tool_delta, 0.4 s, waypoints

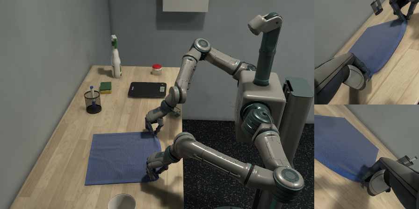R -17 858 1121, -1 100 0, -100 -1 -7, 0, tips 15 39 122, 23 52 120, 6 53 122, -8 30 71, -17 30 62. L 1 859 854, -2 100 1, 94 2 -35, 0, tips 17 -52 115, 20 -60 122, 4 -54 121, -12 -53 119, -27 -55 107. Camera 874, 0 53 85, 100 0 0

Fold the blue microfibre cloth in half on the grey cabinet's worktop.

R499491486500500504500t505535478i495482492m498482490r500498494l501500497 L501499486499500517500t503483490i500519493m501507497r500499500l500499500
